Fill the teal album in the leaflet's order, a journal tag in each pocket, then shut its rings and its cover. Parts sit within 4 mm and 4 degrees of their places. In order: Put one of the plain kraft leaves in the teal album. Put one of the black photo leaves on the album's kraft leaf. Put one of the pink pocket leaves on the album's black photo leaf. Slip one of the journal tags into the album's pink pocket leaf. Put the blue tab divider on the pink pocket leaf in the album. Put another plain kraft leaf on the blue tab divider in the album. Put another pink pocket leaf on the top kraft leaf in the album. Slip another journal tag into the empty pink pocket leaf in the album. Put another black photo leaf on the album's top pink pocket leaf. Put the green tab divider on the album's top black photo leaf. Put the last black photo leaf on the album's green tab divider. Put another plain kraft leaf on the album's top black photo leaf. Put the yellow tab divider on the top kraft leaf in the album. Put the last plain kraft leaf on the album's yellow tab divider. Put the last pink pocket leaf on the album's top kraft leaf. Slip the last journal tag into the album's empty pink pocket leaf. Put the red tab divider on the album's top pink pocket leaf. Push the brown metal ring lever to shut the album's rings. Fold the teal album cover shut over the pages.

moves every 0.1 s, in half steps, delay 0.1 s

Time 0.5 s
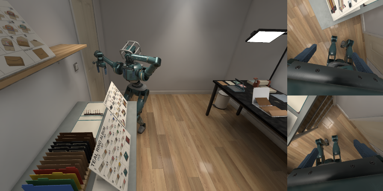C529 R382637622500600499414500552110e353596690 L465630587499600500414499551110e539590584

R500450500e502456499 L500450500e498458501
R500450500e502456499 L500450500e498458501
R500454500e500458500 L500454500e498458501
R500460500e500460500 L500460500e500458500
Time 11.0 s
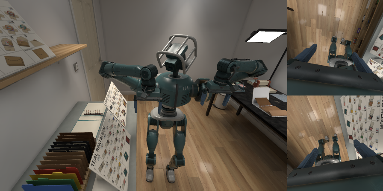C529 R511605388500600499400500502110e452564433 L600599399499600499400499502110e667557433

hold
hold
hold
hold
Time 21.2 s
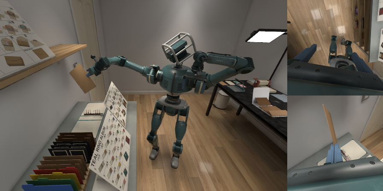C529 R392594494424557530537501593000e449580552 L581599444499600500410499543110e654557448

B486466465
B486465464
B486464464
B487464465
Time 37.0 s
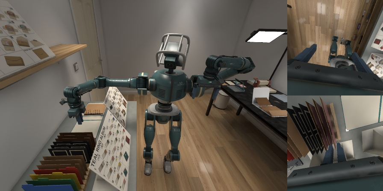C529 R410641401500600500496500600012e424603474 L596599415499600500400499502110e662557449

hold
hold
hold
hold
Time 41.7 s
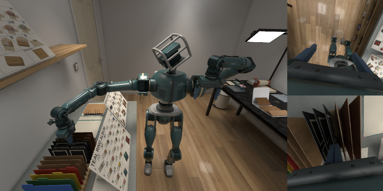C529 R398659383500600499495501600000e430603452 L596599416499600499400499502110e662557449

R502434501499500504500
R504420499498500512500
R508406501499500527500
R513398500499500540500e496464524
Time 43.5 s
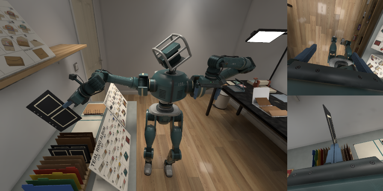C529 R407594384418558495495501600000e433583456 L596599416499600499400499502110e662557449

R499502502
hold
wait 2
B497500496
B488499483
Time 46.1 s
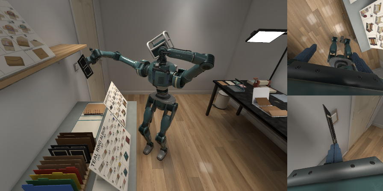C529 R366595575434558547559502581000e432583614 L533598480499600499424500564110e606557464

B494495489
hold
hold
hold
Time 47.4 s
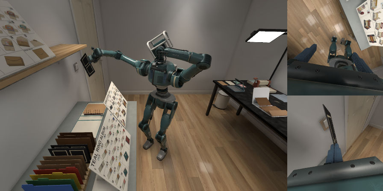C529 R367595580435558549561501580000e433583618 L532599482499600500425499566110e604557465

E633497
E630497
E611498
E579498
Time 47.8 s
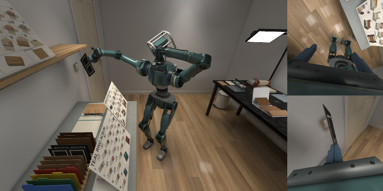C529 R367595580435558549561501580000e433583618 L532599482499600500425499566110e604557465

hold
hold
hold
hold
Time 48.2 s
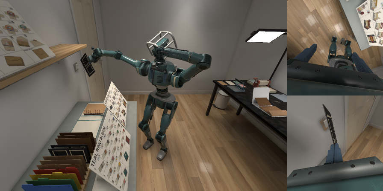C529 R367595580435558549561501580000e433583618 L532599482499600500425499566110e604557465

hold
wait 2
R500506496492502502500
R502514492479506504500
R503526488463510508500
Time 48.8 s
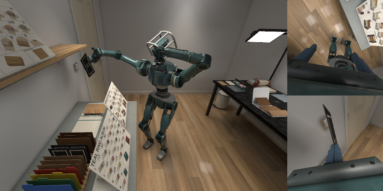C529 R367596579435560546562508578000e433584619 L532599482499600500425499566110e604557465

R503534483451512513500
R502540480443516510500
R503540479439518508500
R504542477439520505500
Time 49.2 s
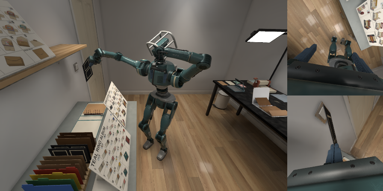C529 R367604575434570526568541560000e433590625 L532599482499600500425499566110e604557465

R506542478438522503500
R506540478437524500500
R504540477438524495500
R504540477440524492500
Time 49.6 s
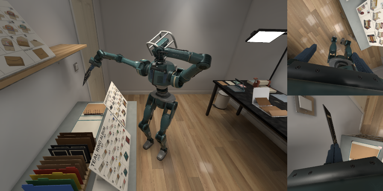C529 R369613570437578502576561523000e435597631 L532599482499600500425499566110e604557465

R506540478440524488500
R507538476441524486500
R509538477441524481500
R509540477443526478500
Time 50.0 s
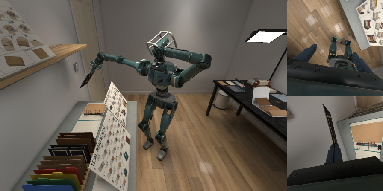C529 R370621564444580477583553482000e438603638 L532599482499600500425499566110e604557465

R506542478445526474500
R506548478445524472500
R508554479447524468500
R510558480450524466500
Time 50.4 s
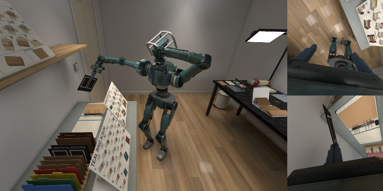C529 R372632560455577454585520451000e441608643 L532599482499600500425499566110e604557465

R511560478453522462500
R511560478453520458500
R510560480454520456500
R510558480458518454500
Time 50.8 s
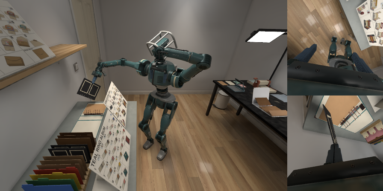C529 R374645555469569434575475438000e443611645 L532599482499600500425499566110e604557465

R511560478460516450500
R511558478462514450500
R511558481464514446500
R511556481466512445500
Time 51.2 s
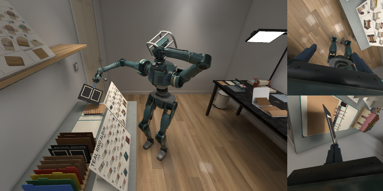C529 R376658551485557419550434444000e441611642 L532599482499600500425499566110e604557465

R510554483468510444500
R509550482470508445500
R507546484475506448500e470510449
R505534487481504461500
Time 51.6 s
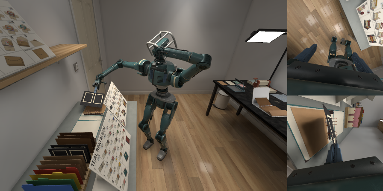C529 R378670547501542409514410459000e434613633 L532599482499600500425499566110e604557465

R503520490488502474500
R502512497494502487500
hold
hold
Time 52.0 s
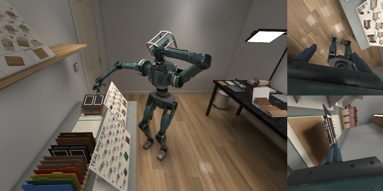C529 R378673546504536407502407464000e432615629 L532599482499600500425499566110e604557465

hold
hold
hold
R501498498
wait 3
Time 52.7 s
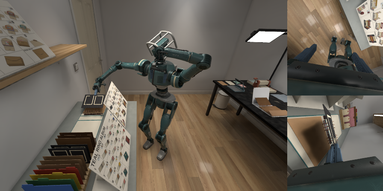C529 R378673546504536407502407464000e432614629 L532599482499600500425499566110e604557465

R501504498
R501508498501498498500
R500514496
R500518496
R500518496
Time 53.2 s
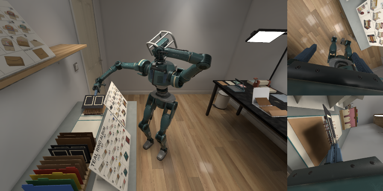C529 R378675545505536407502407464000e432616627 L532599482499600500425499566110e604557465

R502518497
R499518497
R499520497
R501524498
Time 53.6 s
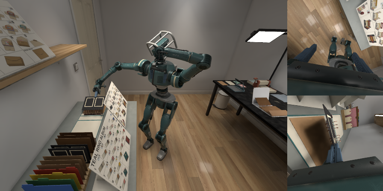C529 R378679544505536407502407464000e431617625 L532599482499600500425499566110e604557465

R500528500
R499528502
R500526500
R500518500
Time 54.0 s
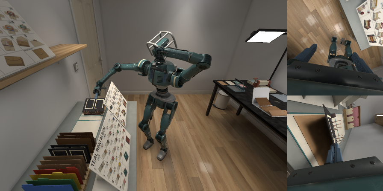C529 R378685544505536407502407464000e430621622 L532599482499600500425499566110e604557465

R500512500
hold
hold
hold
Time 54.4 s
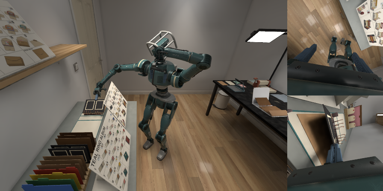C529 R378687544505536407502407464000e430622621 L532599482499600500425499566110e604557465

R500500500500500500512
hold
hold
hold
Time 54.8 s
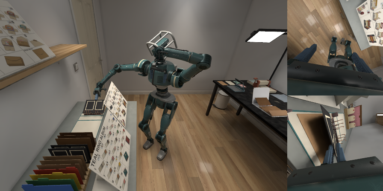C529 R378687544505536407502407464012e430622621 L532599482499600500425499566110e604557465

R502504501503500499500
R501512503504500500500
R499522506507500500500
R499532509512500500500
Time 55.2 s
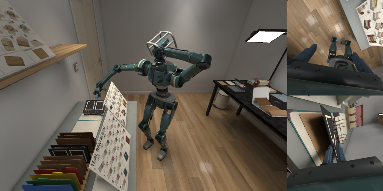C529 R378690545505539408502408461012e430622620 L532599482499600500425499566110e604557465

R500534516513500501500
R498530527511500502500
R498512534
R498492538
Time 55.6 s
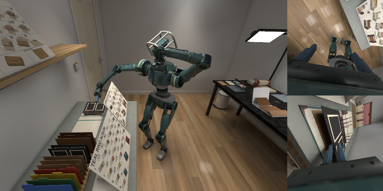C529 R378695550505546411502411454012e430623620 L532599482499600500425499566110e604557465

R498468534
R500444523
R501432514504496505500
R502434508508490514500
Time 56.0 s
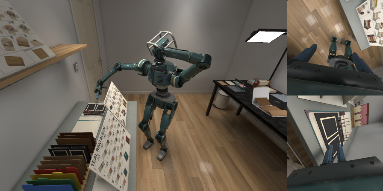C529 R378685556505547412504412453012e433617629 L532599482499600500425499566110e604557465

R501444505511484525500
R504456505515476537500
R505466508519470546500
R505472508520466549500
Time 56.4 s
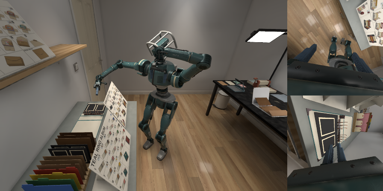C529 R379675557505558418535422447012e436612635 L532599482499600500425499566110e604557465

R505474508521462547500
R505472508522460546500
R504472509523458544500
R504472509521456543500
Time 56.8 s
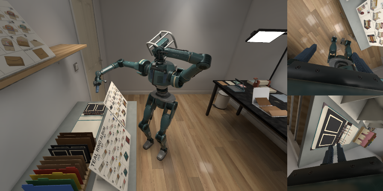C529 R380668559505572430573450453012e438610638 L532599482499600500425499566110e604557465

R504474509520456540500
R504472509521454538500
R504472509523452535500
R505470508524450533500
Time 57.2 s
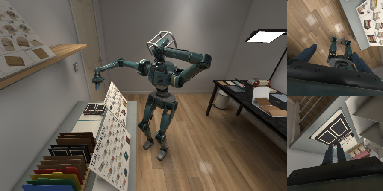C529 R381662561503583444595481477012e437609638 L532599482499600500425500566110e604557465

R505470508522448529500
R506470510522446529500
R504470509521446527500e493484484
R504470509523446523500e491478480
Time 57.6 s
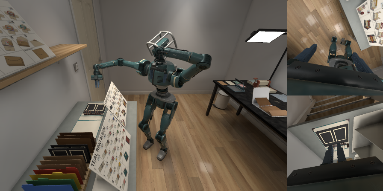C529 R382656563502592460599504515012e436606635 L532598482499600500425500566110e604557465

R504468509523444521500
R506470510522442518500
R504470509523442516500
R504470509525442513500
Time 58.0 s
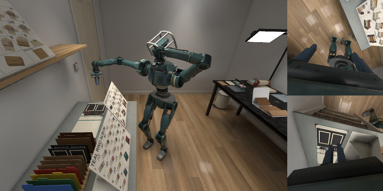C529 R382649565502598478582511556012e434603631 L532599482499600500425500566110e604557465

R504468509524444510500
R504470509521446508500
R504474509518454506500
R503482507512468503500
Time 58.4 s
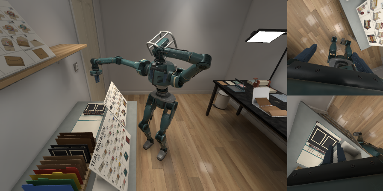C529 R383643567500600495553504584012e432599626 L532599482499600500425499566110e604557465

R501490503508482502500
hold
R500500500500498500500
hold
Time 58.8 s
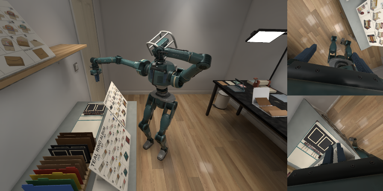C529 R383641568499600498546502589012e432599625 L532599482499600500425499566110e604557465

hold
B503502504
B511508516
B521517532
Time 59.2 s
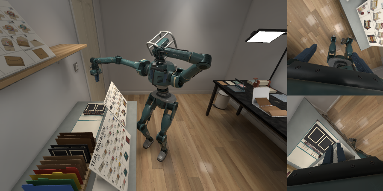C529 R383641563500600497544503590012e431599621 L533598480499600499424500565110e606557464

B530525546
B535530554
B537532557
B535530553
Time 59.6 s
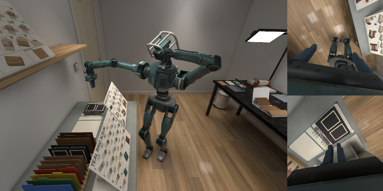C529 R386641518500600498530502595012e424599583 L547599458499600500415499552110e621557454

B529524544
B519516530
B509507514
B507504511
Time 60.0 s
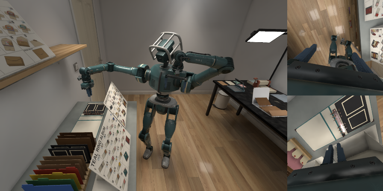C529 R392641489500600498521502598012e423599558 L557599445499600500410499544110e632558449

B517507523
B532514542
B544520556
B548523561
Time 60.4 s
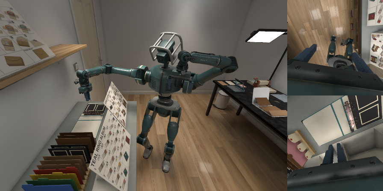C529 R397641459501600498510502599012e420599531 L566599434499600499406500533110e640557445

B545522558
B538518549
B525512533
B511505515
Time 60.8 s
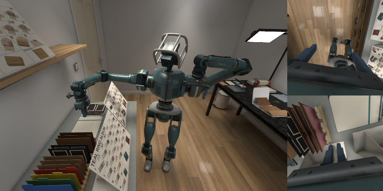C529 R410641417501600499495501600012e423599492 L582599417499600500402499519110e653557440

hold
hold
hold
hold
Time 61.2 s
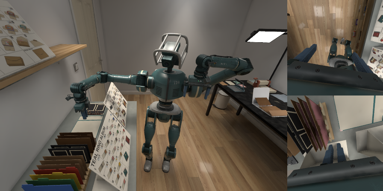C529 R410641418501600498495502600012e423599492 L582598418499600499402499519110e653557440

hold
hold
hold
hold
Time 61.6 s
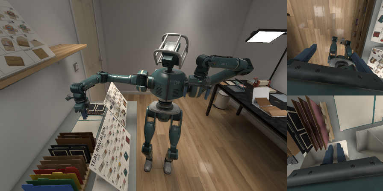C529 R410641417501600498495502600012e423599492 L582599418499600499402499519110e653557440

E499501
E485501
E457501
E423502
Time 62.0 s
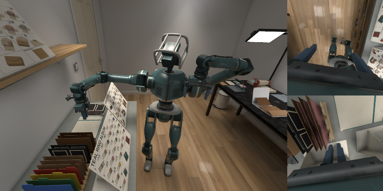C529 R410641417501600498495502600012e423599492 L582599418499600500402499519110e653557440

E392502
E374503
E371503
E385503
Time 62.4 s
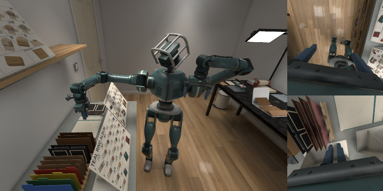C529 R410641417501600498495502600012e423599492 L582599418499600500402499519110e653557440

E413502
hold
hold
hold
